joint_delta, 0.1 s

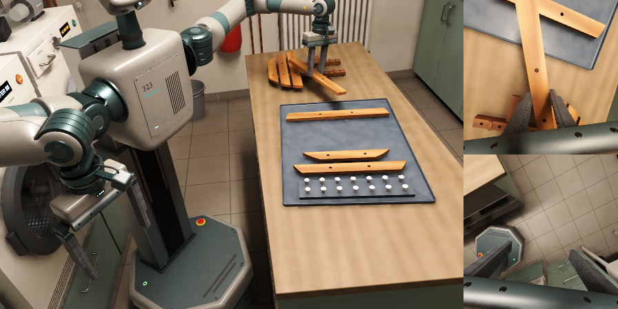R joints -4 113 17 124 -65 87 -143, 402 -450 243, 0 0 -100, 0 -100 0, 128. L joints 82 104 -81 108 -82 93 -30, 326 646 95, -6 -10 -99, -56 -82 12, 39. Torso joints 670. Base. Camera 901 -672 791, -51 62 -60, 82 56 -12

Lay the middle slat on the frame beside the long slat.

L490536497443494518292486 B500500500
